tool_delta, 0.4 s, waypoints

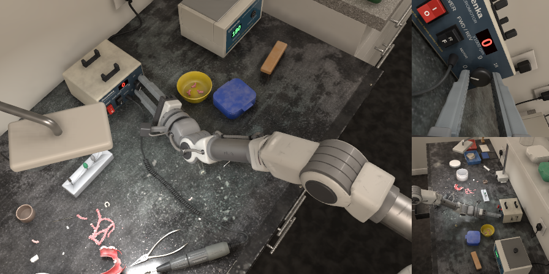R -179 873 661, -59 13 79, 33 -86 39, 29. Camera 921, -2 86 51, 100 2 0

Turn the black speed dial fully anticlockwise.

R499498500500500499495
